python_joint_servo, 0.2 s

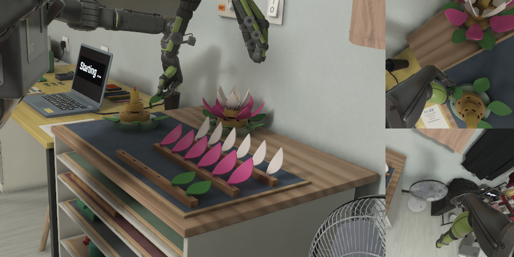R joints 80 79 -43 114 -98 93 -149, 422 -378 387, 0 -1 -100, 100 0 0, 96, tips 15 -12 123, 21 106 124, 4 106 125, -13 107 122, -28 104 102. L joints 49 73 -52 60 83 -88 22, 374 572 97, -53 -41 -74, -59 -46 67, 0, tips 15 -39 124, 24 -50 125, 6 -52 124, -10 -42 56, -22 -42 51. Torso joints 455. Base. Camera 334 -1085 493, 9 95 -29, 100 -8 4
right.servo_j([1.390, 1.378, -0.756, 1.989, -1.707, 1.625, -2.599])
right.gripper.move(0.096)
right.move_thumb(0.015, -0.012, 0.123)
right.move_index(0.021, 0.106, 0.124)
right.move_middle(0.004, 0.106, 0.125)
right.move_ring(-0.013, 0.107, 0.122)
right.move_little(-0.028, 0.104, 0.102)
left.servo_j([0.859, 1.269, -0.912, 1.052, 1.448, -1.529, 0.384])
left.gripper.move(0.000)
left.move_thumb(0.015, -0.039, 0.124)
left.move_index(0.024, -0.050, 0.125)
left.move_middle(0.006, -0.052, 0.124)
left.move_ring(-0.010, -0.042, 0.056)
left.move_little(-0.022, -0.042, 0.051)
torso.move(0.455)
base.move(0.000, 0.000, 0.000)

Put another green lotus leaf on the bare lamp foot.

right.servo_j([1.390, 1.379, -0.756, 1.990, -1.707, 1.625, -2.599])
left.servo_j([0.848, 1.261, -0.912, 1.020, 1.442, -1.502, 0.364])
left.move_thumb(0.017, -0.055, 0.118)
left.move_index(0.021, -0.043, 0.122)
left.move_middle(0.006, -0.046, 0.122)
left.move_ring(-0.011, -0.043, 0.056)
